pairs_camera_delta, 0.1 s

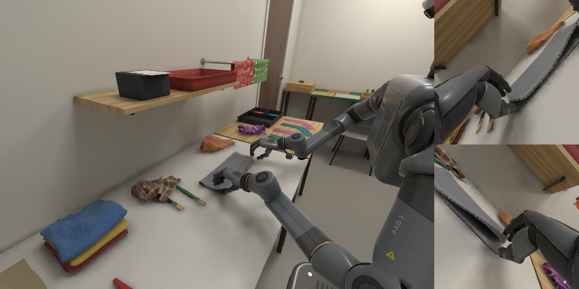R 205 56 1030, -44 63 64, -81 -59 2, 24, tips 17 26 123, 25 66 124, 6 67 125, -14 67 121. L 28 169 792, -44 63 64, 53 76 -38, 26, tips 17 -25 124, 25 -67 125, 6 -67 125, -14 -67 121. Base. Camera 1317, 2 -90 -43

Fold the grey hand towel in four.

R: position x=+15 y=-13 z=-5 rotation rx=+0.0 ry=+0.1 rz=-0.1 grip=-1 thumb thumb_x=+0 thumb_y=+0 thumb_z=+0 index index_x=+0 index_y=+0 index_z=+0 middle middle_x=+0 middle_y=+1 middle_z=+0 ring ring_x=+0 ring_y=+0 ring_z=+0 | L: position x=+4 y=-8 z=-17 grip=-1 thumb thumb_x=+0 thumb_y=-1 thumb_z=+0 index index_x=+0 index_y=+0 index_z=+0 middle middle_x=+0 middle_y=+0 middle_z=+0 ring ring_x=+0 ring_y=+0 ring_z=+0 | base forward=+0 left=+0 turn_left=+0.0
